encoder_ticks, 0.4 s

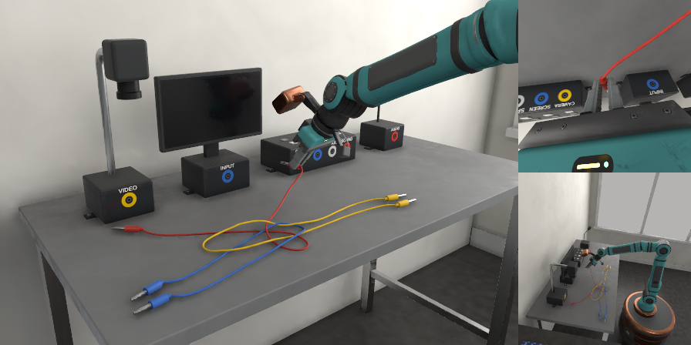R joints 5 0 113 20 34 -30, 760 -19 876, 57 14 -81, -22 98 1, 12. Camera -95 719 1235, 77 -56 -32, -59 -81 -1
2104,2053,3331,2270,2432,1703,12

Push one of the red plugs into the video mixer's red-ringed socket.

2223,2076,3306,2263,2437,1700,0
